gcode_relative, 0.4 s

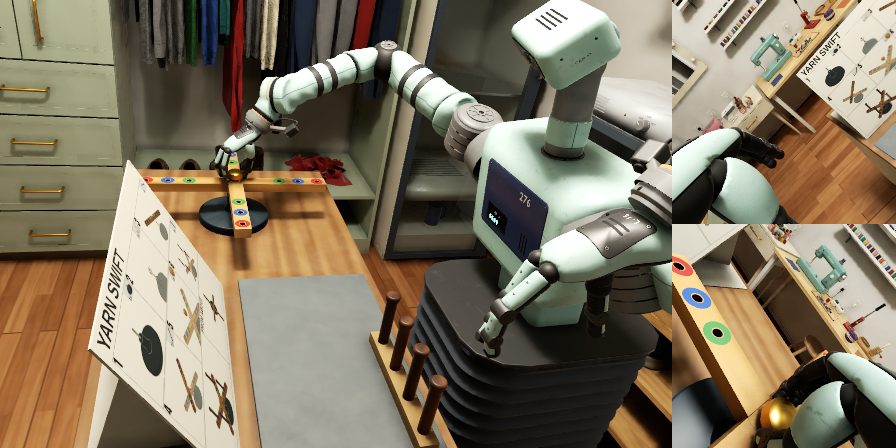R 552 -381 115, 1 -1 -100, 96 28 0, 25, tips 14 21 104, 18 58 105, 3 60 104. L 381 431 371, 0 0 -100, -100 0 0, 81, tips 13 10 103, 18 -89 104, 3 -90 105. Base. Camera 647 684 626, -27 -83 -50, -96 24 13

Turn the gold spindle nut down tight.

T1 G91 G1 X0.9 Y0.9 Z-0.4 A-0.2 B0.8 C-23.4 S9.5
T1 M100 (thumb) 0.0 4.5 -0.9
T1 M100 (index) 0.1 -3.9 -0.9
T1 M100 (middle) 0.0 -3.9 -0.7
T2 G91 G1 X-0.3 Y0.3 Z0.0
